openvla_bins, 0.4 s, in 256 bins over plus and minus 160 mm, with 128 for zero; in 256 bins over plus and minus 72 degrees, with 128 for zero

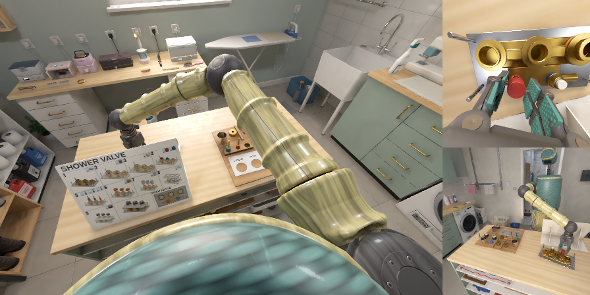R -413 31 873, 1 64 77, 96 19 -18, 41. Base. Head -16 50. Camera 1615, 0 -64 -77

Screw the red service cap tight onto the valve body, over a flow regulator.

128 128 128 127 87 78 93 128 128 128 128 128
